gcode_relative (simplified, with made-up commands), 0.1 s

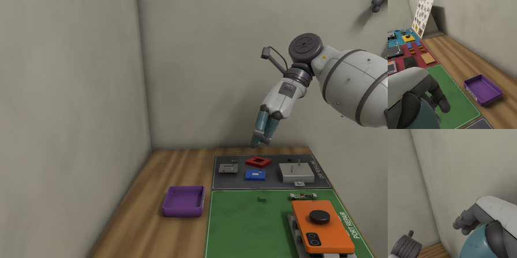R 679 -158 399, 25 73 -64, 96 -10 26, 119, tips 21 -14 152, 30 130 154, 6 130 155. L 883 227 109, 41 17 -90, 43 -90 3, 32, tips 24 -22 139, 24 -94 140, 8 -54 92. Camera 402 949 397, 66 -70 -28, -74 -67 -6

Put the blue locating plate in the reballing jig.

T1 G91 G1 X0.0 Y0.1 Z0.0
T2 G91 G1 X7.3 Y-6.7 Z-15.5 A0.2 B0.9 C1.6 S33.3
